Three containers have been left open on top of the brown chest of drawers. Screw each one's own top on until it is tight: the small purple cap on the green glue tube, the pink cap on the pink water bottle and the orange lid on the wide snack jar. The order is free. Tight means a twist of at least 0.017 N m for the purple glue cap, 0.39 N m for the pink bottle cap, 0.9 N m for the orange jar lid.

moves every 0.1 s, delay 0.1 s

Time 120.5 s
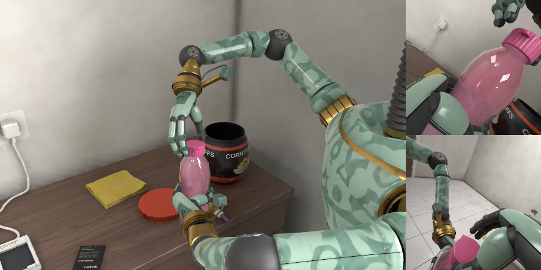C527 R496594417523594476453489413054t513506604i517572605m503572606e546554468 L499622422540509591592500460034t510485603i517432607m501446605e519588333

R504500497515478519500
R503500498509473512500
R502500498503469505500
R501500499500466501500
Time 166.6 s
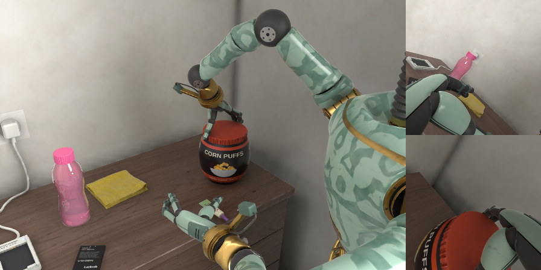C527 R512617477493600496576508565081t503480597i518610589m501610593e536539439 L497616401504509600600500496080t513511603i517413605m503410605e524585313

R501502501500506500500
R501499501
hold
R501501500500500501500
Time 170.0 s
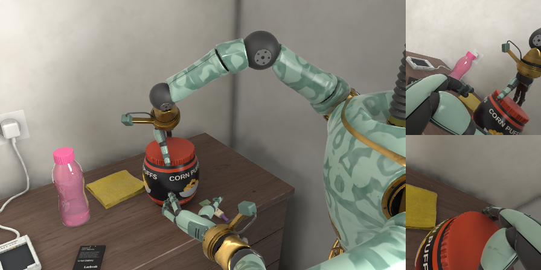C527 R477616447499600492499508600081t496479595i522615587m502615594e529546424 L497616401504509600600500496080t513511603i517413605m503410605e524585313

Rm502498503
Rm502498503
Li500498499
Rm501500501 Lt500503499i500495498m500499500
Rm499503498 Lt500509496i500487494m500493497
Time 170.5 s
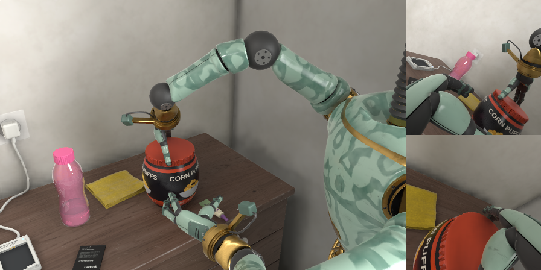C527 R477616447498600492499508600081t494477594i522617586m505615597e529546424 L497616401504509600600500496080t513510603i517413605m503410605e524585313

Rm498506496 Lt500516491i500481489m500486492
Rm497508493 Lt499517488i500482488m500484489
Rm499505496 Lt499512490i500486490m501488491
R502500500t499500500 Lt499507493i501490491m501491493
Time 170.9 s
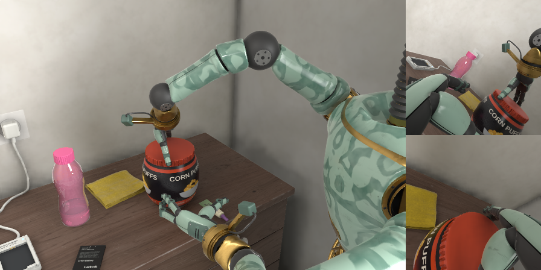C527 R476616447499600492499508600081t494477594i522617586m503620593e529546424 L497616401504509600600500496080t513525596i517398598m503398598e524585313

Rm501500501 Li501492493
Li501495494
Rt499498498 Lt501501499
hold
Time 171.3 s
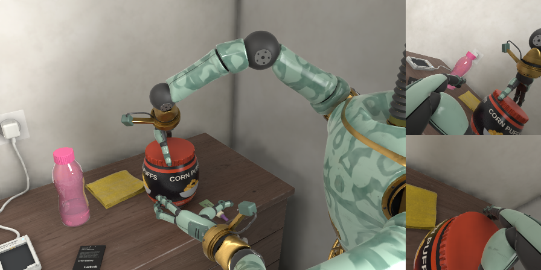C527 R477616446498600492499508600081t494479595i522617586m503623592e529546424 L497616401504509600600500496080t512531589i518389591m504389591e524585313

R502499500t510500502i497485511m500486507 Li500501499
R505496501503500500500t518497502i496490508m500486503
R508492502506500499500t516492496i497496502m500491497
R509490502507500499500t510492494
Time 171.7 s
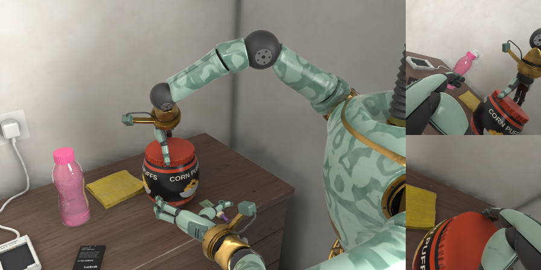C527 R478615447499600495499505600081t505476595i519607593m503610597e530545423 L497616401504509600600500496080t513532589i518390589m504389591e524585313

R508492502506500499500t504494494
R505496501503497500500t503498497
R503499500501493500500
R501500500500488500500e503495505
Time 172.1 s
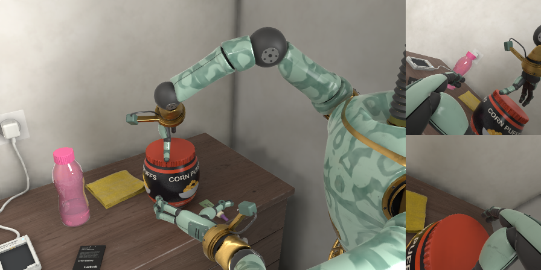C527 R480613448500600502497498600081t512469589i518610590m503610591e532543421 L497616401504509600600500496080t513532589i518390589m504389591e524585313

R501500500500483500500
R502500500500477500500
R502500500500472500500
R502500500500467500500
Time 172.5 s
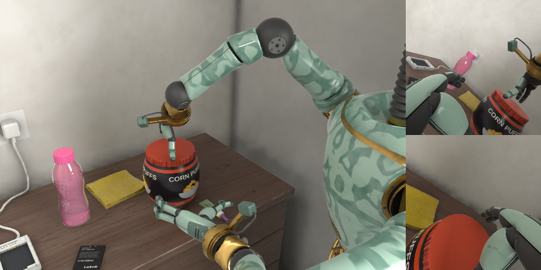C527 R480613448499600502471498596081t513469589i518610590m503611591e536539422 L497616401504509600600500496080t513532589i518390589m504389591e524585313

R502499500500463500500
R502499500500461500500
R502500500499461500500
R502501500499461500500
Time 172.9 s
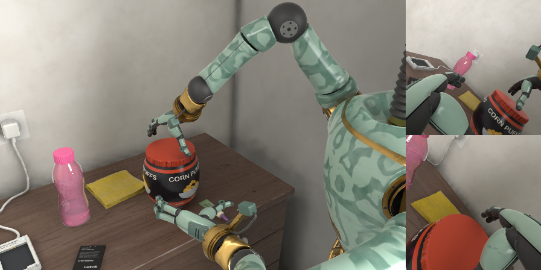C527 R480612448499600501425498566081t513469589i518610590m503611591e541533426 L497616401504509600600501495080t513532589i518390589m504389591e524585313

R502500500500462500500
R502500500500462500500
R502501500500463500500e516527584
R501500501500466501500
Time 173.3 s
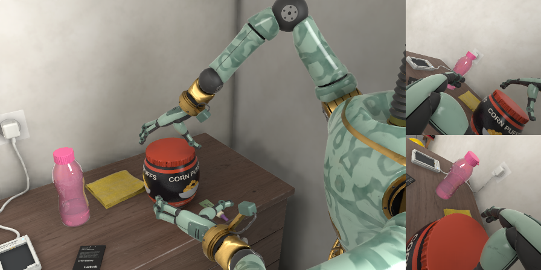C527 R481613447499600500401499513081t513469589i518610590m503611591e546533448 L497616401504509600600500496080t513532589i518390589m504389591e524585313

R501500501500470500500 L501500501
R502500501500475500500 L497502509
R502500500500479500500 L493505520501499500500
R502500500500485500500 L489508532501498500500
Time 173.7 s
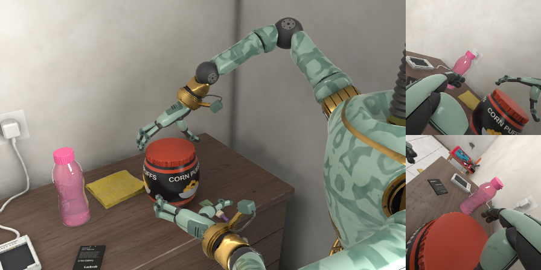C527 R481612448499600499405499468081t513469589i518610590m503611591e552550473 L496616403504509599600500495080t513532589i518390589m504389591e523586314

R502500500500490501500 L485510541501497500500
R502504499500495501500 L484511546501497500500
R502508498 L484511547501497500500
R502509498 L485510543500497500500
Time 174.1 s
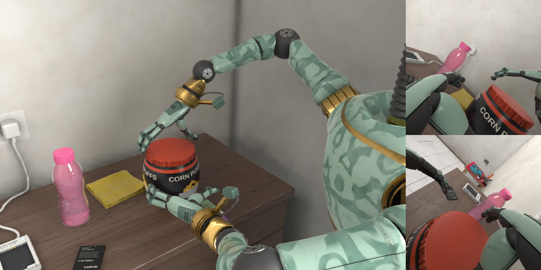C527 R481613449498600499412498452081t513469589i518610590m503611591e552556476 L489621421501507600600500499080t513532589i518390589m504389591e520591332

R502509499 L487509537500497500500
R502510499 L490506527
R502510498 L494504516
L497502507500499500500
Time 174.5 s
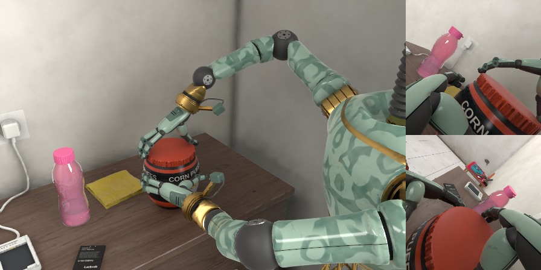C527 R481617448498600499412498452081t513469588i518610590m503611591e551556476 L483624438498507600600500502080t513532589i518390589m504389591e523597350

R501508499
R500508500t502500501 L499501500
R500508500499500501500
hold
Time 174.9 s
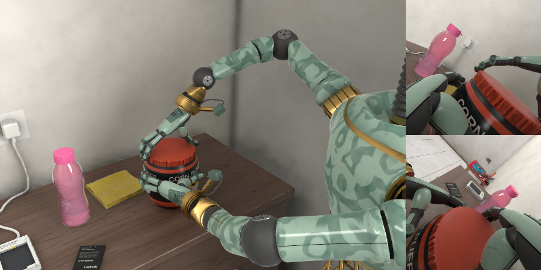C527 R481617448500600500412500452081t512469588i518610590m503611591e550556476 L483625439498507600600500502080t513532589i518390589m504389591e525599353

hold
hold
hold
L499500499
Rt502500501
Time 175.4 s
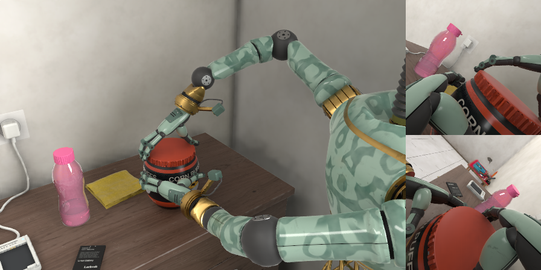C527 R481617448501600500412501452081t512468589i518610590m503611591e550556475 L482625439498507600600500502080t513532589i518390589m504389591e525599353

hold
Rt502501501
Rt501501501
Ri501494506m500495507
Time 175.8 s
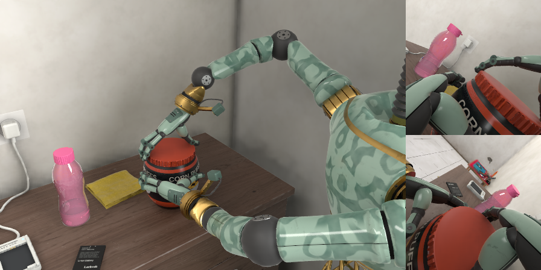C527 R481617448501600500412501452081t513468589i518610590m503611591e550556475 L482625439498507600600500502080t513532589i518390589m504389591e525599353

Rm500491507
Ri500485508m500487506
Ri501484508m500484505
Rm500485505
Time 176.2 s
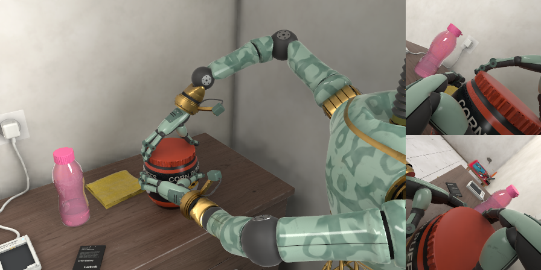C527 R481617448500600500412500452081t513468589i519605594m503602597e550556475 L482625439498507600600500502080t513532589i518390589m504389591e525599353

Rm500484504
Ri500489506m500483503
hold
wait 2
R502509500499503501500 L501500501
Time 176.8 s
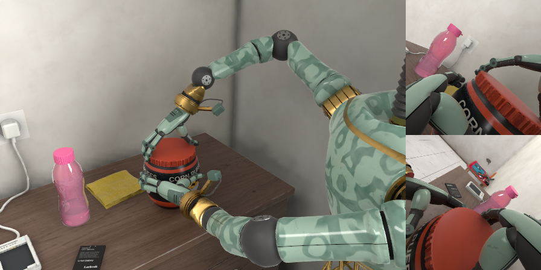C527 R481617448500600500412499452081t514468588i520603596m503599599e550557476 L482625439498507600600500502080t513532589i518390589m504389591e525599353

R502509500499507501500 L501500502
R502509500500511501500 L500500502
R502509500500516501500 L500500503
R501509499500521501500 L501500504
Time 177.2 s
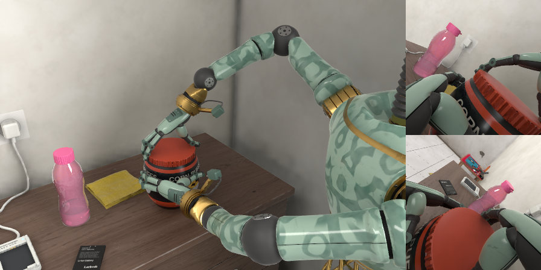C527 R481617448499600500407499463081t514468588i520603596m503599599e550553474 L482625440498507600600500502080t513532589i518390589m504389591e525599354

R502510499499525501500 L501501503
R502510500499526501500 L500501501
R501509501499526500500
R499509502500527501500 L499501501t499499500
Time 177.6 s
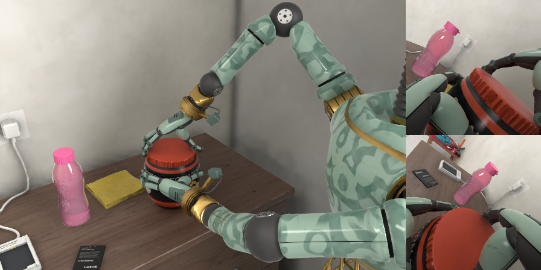C527 R482617447499600500400499498081t512468588i519604595m502600598e545538455 L483625442498507600600501502080t513532589i518390589m504389591e526599356

R499509501500530501500 L500501503
R499508500500534501500 L500500503
R499509500501536501500 L500501503
R499508499501536501500 L500501504
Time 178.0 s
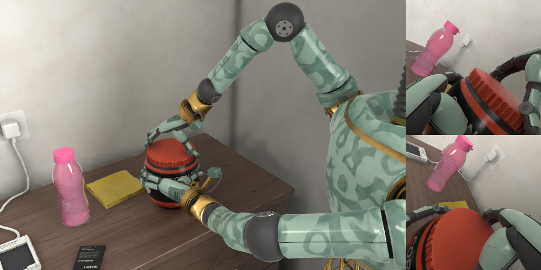C527 R481617448500600500410500544081t513468588i519603596m503599598e539535430 L482625442498507600600500502080t513531588i518390589m504389591e526599356

R499508499501537501500 L501501506
R499509499501536501500e490519470 L501501509
R499509498501532501500e490517482 L502501510m499501500
R500509498501528501500e490515490 L502502511m499502500
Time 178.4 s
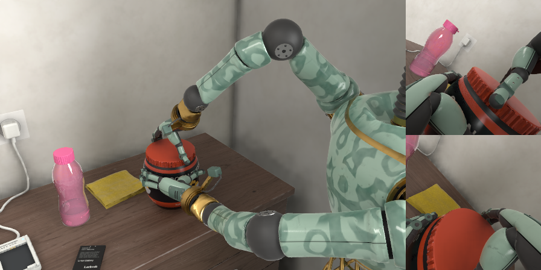C527 R480617448500600500444500583081t509469588i520604596m503600598e536540417 L482625443498507600600500502080t513531588i518389589m504388590e527600358

R500509499501525501500e491513496 L502502511i500501502
R500509498501522501500e490512499 Li499502502
R500508498502521500500e490513499 L502501509t499499501m500503502
R500508497502521500500e489515497
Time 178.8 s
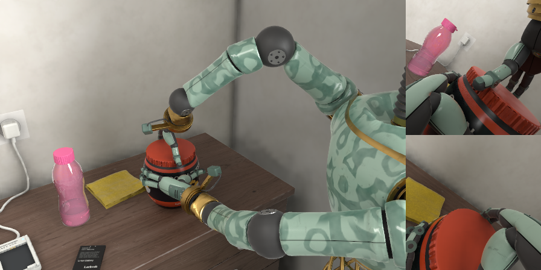C527 R480617448500600500474500597081t504469588i522604595m505601598e533543418 L483625444499507600600500501080t513531588i518388589m504388589e527600359

R500508497501521500500e489516498 Lm499504502
R500508497501521500500e489516501 Li499503502m499504502
R501508496501517500500e491514500 L502501508t499499501m499504502
R501508496501512500500m497485504 Li500503502m499505502
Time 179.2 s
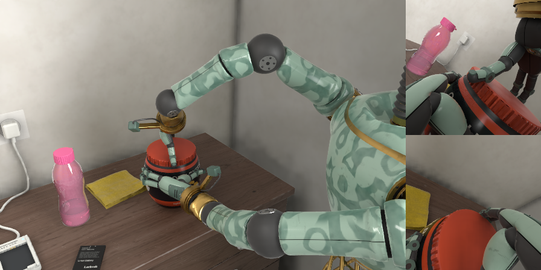C527 R480617449500600501498499600081t498471588i524604595m507602597e530547420 L483625444500507600600500500080t513531588i517389589m503388590e527600359

R501508496501510500500 Lt499499502m500504502
R501508496501511500500 Lm500504502
R500508496501511500500
R501508497500511500500
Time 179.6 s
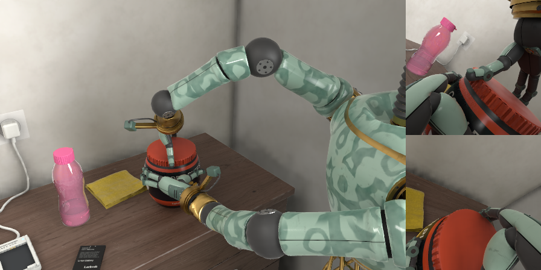C527 R480617449500600501506499600081t496471588i525604595m508603597e528549420 L483625444500507600600500500080t513531590i518391590m503390591e527599358

R501508497500510500500
R501508496501510500500
R501508496501510500500 Lt500500499
R501508496500510500500 Lm500502501
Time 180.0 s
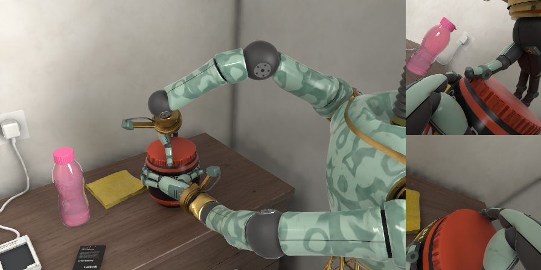C527 R480617449500600502513498599081t496471588i525604595m509604597e527550420 L483625444500507600600500500080t512531590i518391590m503390591e527599358

R501508496500510500500
R501508496500510500500 Li500500499
Lt501500500i500499500
Lm501502501
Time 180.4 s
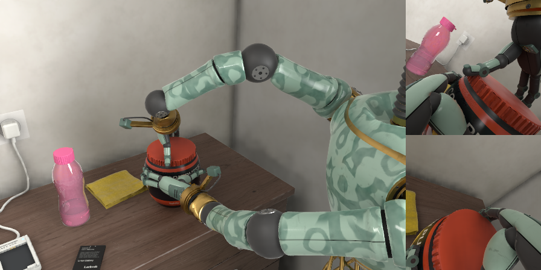C527 R480617449500600502518499598081t497471588i525604595m509604597e527551420 L483625444500507600600500500080t513531589i518390590m503389591e527599358

hold
hold
R501508496500502500500 L502501499
R501507496500499500500 L502500488i500502500
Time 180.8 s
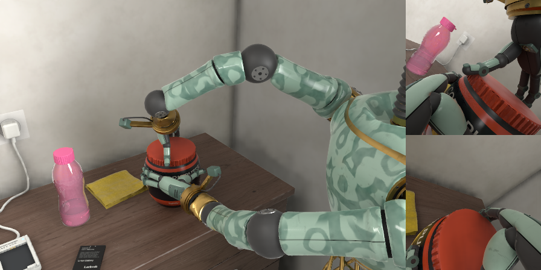C527 R480617449500600501518499598081t498471588i524605595m508603597e527552420 L483625444500507600600500500080t514531589i518389590m504389591e527600359

R501506497500493500500 L501499476m500503501
R500506498501488500500 L500499467t499500500
R501505498501489499500t503501501 L500498466m499500500
R502504500501492499500t498501501 L501498470i500499500
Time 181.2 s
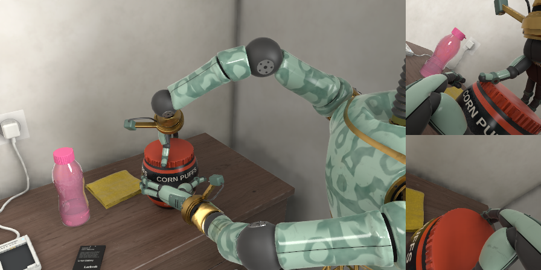C527 R480617448499600501504499600081t514468589i520603596m504600599e529548419 L483625433498507600600500502080t513531589i518391590m504391592e523597348

R506504510501496500500t495501501m499487502 L502498478m500498499
R512504520501498500500t493502502i500490505 L502498485i500499500
R516504528t493502502i501491504 L502499493
R517505532501499500500t493502502m500488502
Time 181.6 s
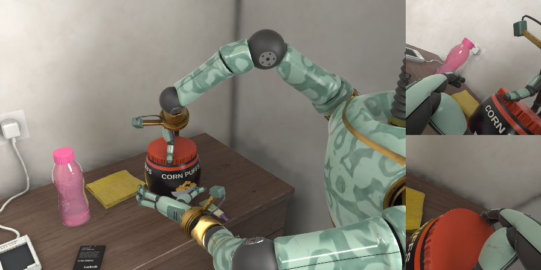C527 R482617453499600500498500600081t514468588i520602597m503598599e531545421 L483624423497507600600500503080t513531589i518390590m504390591e521595338

R519505533
R521505530502499499500
R525505525502498499500e505493508
R529505521e507492505 Le501504498
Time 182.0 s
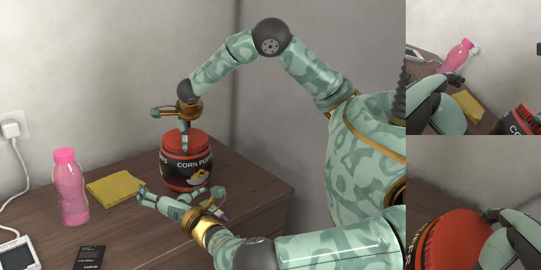C527 R490617466499600500496500600081t511468588i521601597m503598599e534541426 L484624424498507600600500502080t513531589i518390590m504390591e521595338

R532505517502499500500
R534505513502499500500
R535505509502499499500
R535505507502499499500
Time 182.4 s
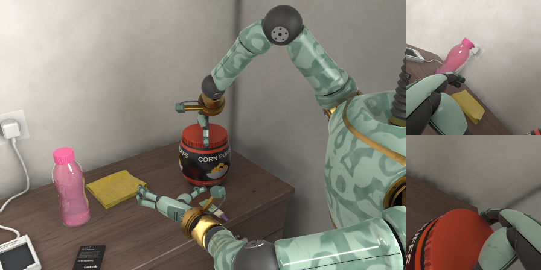C527 R503617472499600500494500600081t512468588i521601597m503598599e539535427 L483624424498507600600500502080t513531589i518390590m504390591e521595337

R530505505502499499500
R523505504502499499500
R514505503
hold
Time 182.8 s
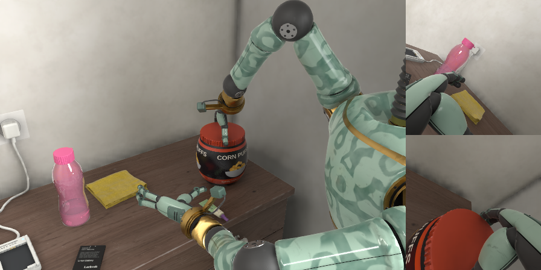C527 R514617474499600500492500600081t512468588i521601597m503598599e542533424 L483624423498506600600500502080t513531589i518390590m504390591e521595337

hold
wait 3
L501500502
L502501502
L502501502
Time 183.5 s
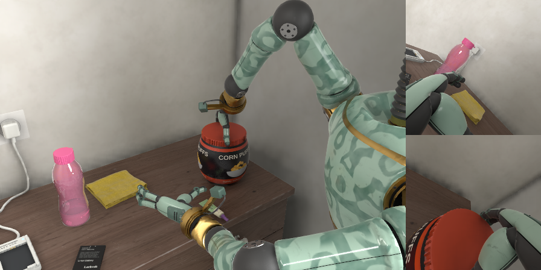C527 R515617474500600500492500600081t512468588i521601597m504598599e543532424 L483624424498507600600500502080t513531589i518390590m504390591e521595337

hold
hold
Rt500501501i501506496m500508498
Ri502509493m500514494
Ri502509493m500516492
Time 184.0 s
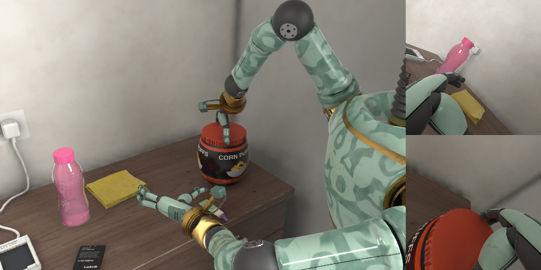C527 R515617474500600500492500600081t512468588i521603596m504600599e543533424 L484624424498506600600500502080t513531589i518390590m504390591e521596338

Ri502508492m500514492
Ri501507494m500506498
Ri500503497m500502501
Rt499500500m500500502
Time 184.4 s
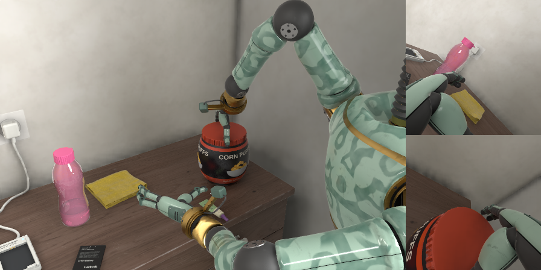C527 R515617474500600500492500600081t513468589i523614587m504617591e543533424 L484624424498506600600500502080t513531589i518390590m504390591e521596338

Ri499499501
hold
hold
R501494502
R501484502
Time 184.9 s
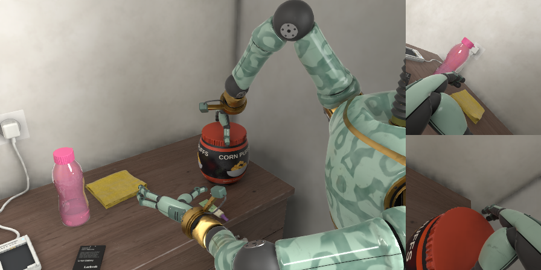C527 R515617474500600500492500600081t513468588i523614587m504617593e543533424 L484624424498506600600500502080t513531589i518390590m504390591e521596338

R501475501
R502471499i499500501m500500502e524486509
R502475498i499498503m500499503e519490509
R501483499i499498503m500499503
